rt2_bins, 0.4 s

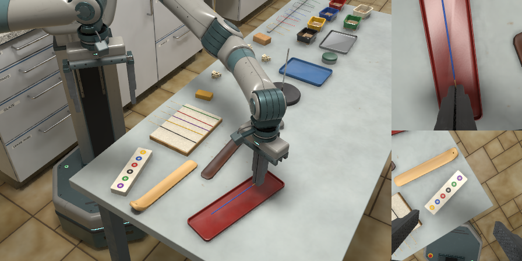R 614 53 259, 0 0 -100, 0 -100 0, 128. L 788 422 49, -1 2 -100, -91 -42 0, 1. Camera 1474 62 863, -74 20 -65, 26 97 0

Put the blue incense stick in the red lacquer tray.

0 128 128 128 128 128 128 0 127 128 109 128 128 128 245
